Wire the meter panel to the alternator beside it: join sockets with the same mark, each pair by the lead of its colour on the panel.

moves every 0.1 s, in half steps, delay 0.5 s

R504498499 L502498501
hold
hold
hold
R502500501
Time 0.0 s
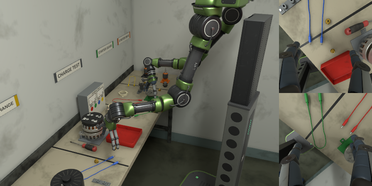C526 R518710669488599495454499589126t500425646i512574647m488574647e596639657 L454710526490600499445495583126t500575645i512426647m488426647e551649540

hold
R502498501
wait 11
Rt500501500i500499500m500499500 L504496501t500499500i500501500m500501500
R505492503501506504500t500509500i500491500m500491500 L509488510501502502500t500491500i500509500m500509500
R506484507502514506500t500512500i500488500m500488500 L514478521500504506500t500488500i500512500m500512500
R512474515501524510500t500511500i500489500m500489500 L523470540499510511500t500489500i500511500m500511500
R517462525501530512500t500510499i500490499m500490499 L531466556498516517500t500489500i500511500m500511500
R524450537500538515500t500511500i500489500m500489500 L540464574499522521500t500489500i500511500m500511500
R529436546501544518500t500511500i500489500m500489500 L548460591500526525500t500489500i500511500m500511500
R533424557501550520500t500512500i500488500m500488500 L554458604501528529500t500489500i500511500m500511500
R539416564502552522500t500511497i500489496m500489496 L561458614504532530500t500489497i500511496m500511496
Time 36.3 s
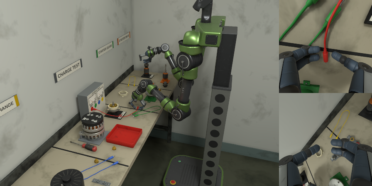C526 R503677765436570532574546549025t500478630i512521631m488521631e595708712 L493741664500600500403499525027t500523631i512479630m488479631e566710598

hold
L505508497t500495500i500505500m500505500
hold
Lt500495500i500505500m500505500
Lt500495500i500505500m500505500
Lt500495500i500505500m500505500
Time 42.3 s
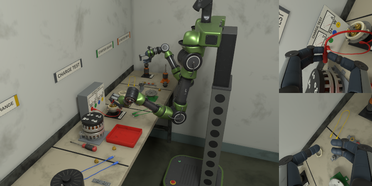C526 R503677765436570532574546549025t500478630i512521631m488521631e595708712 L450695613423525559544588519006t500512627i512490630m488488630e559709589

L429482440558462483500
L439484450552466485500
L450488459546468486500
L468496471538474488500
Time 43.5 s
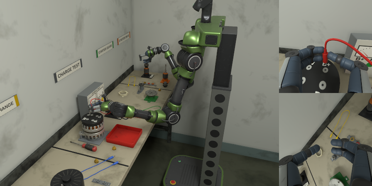C526 R503677764436570532574546549025t500478630i512521631m488521631e595708712 L418690585402512518519509598006t500512627i512490630m488488630e547707583

hold
hold
hold
hold
L502498501
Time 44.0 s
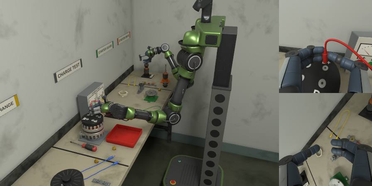C526 R503677764436570532574546549025t500478630i512521631m488521631e595708712 L418692585402512518519509598006t500512627i512490630m488488630e548707584

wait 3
L504504501
L506508500
L504510499
L504508499
L502508499
L502508499
L502508499
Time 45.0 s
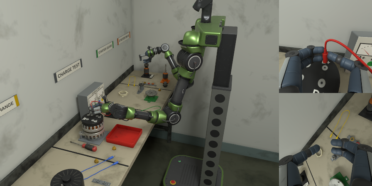C526 R503677764436570532574546549025t500478630i512521631m488521631e595708712 L418693586402512518519509598006t500512627i512490630m488488630e548707584

L502508499
L502508499
L502508499
L502506501
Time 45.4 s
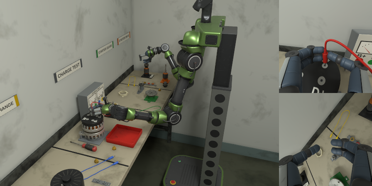C526 R503677764436570532574546549025t500478630i512521631m488521631e595708712 L418694586402512518519509598006t500512627i512490630m488488630e549707584

hold
L502504501499502498500
hold
L502502499
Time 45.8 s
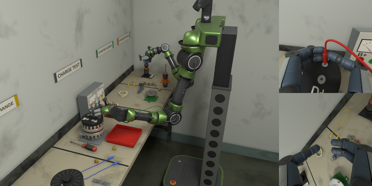C526 R503677764436570532574546549025t500478630i512521631m488521631e595708712 L418696585402512518519509598006t500512627i512490630m488488630e549707584

hold
hold
L502510499t500490494i500508495m500510495
L504516499499500498500i500509495
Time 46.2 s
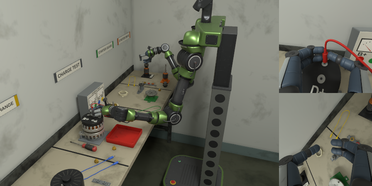C526 R503677765435570532574546549025t500478630i512521631m488521631e595708712 L418696586402512518519509598006t500512627i512490630m488488630e549707584

L504522499
L504528499499500496500t500490494
L502534499500500494500
L500530500
L502528499500500494500
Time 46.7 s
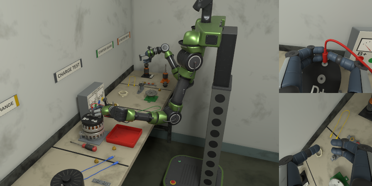C526 R503677765436570532574546549025t500478630i512521631m488521631e595708712 L418697586403512519520509598006t500512627i512490630m488488630e549707584

L504528499
L504528499
L504526499
L504520499
